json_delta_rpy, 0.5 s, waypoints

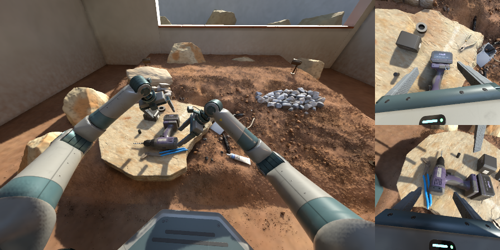R 616 72 295, 3 62 -79, 100 2 5, 104. L 745 189 361, 47 -14 -87, 18 -95 25, 128. Camera 137 5 818, 74 4 -67, 5 -100 0

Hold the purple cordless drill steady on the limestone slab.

{"right": {"position": {"x": 0.0, "y": 0.1, "z": -0.1}}, "left": {"position": {"x": 40.7, "y": -32.6, "z": -43.8}, "rotation": {"roll": 11.9, "pitch": -4.6, "yaw": -9.2}}}
